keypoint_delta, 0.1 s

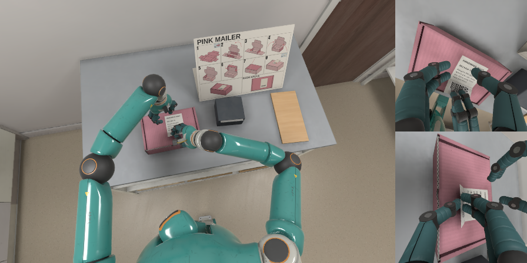R -78 886 276, -56 76 33, -20 -51 84, 0, tips 0 -6 145, 12 7 146, -12 8 146. L -127 860 352, 1 100 -2, 80 0 60, 37, tips 0 27 145, 12 -27 146, -12 -27 147. Base. Camera 1852, 1 95 31, 100 -1 0

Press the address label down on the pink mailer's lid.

R501501501501502496499498504t500508497i500494497m500492497 L524515502501501508501501494t500500500i500500500m500500500 B500500500
